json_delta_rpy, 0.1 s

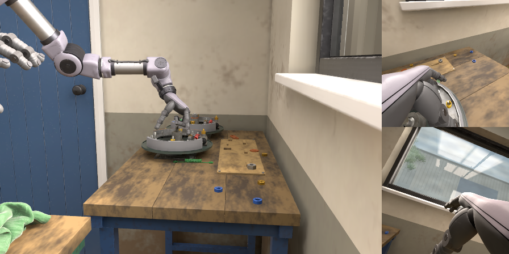R 381 -256 310, 70 26 -67, 71 -17 68, 96, tips 15 -12 123, 26 105 124, 5 106 125, -16 106 122, -40 102 103. L 533 406 108, -19 -45 -87, -98 13 14, 71, tips 15 12 123, 26 -105 125, 5 -44 74, -11 -40 66, -27 -38 59. Base. Camera 716 -780 346, -10 98 -19, 99 10 0

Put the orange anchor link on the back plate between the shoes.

{"left": {"position": {"x": -3.2, "y": 8.3, "z": 1.6}, "rotation": {"roll": 1.2, "pitch": 0.1, "yaw": 1.5}, "grip": 0.73, "thumb": {"thumb_x": -0.1, "thumb_y": -2.3, "thumb_z": 0.1}}}
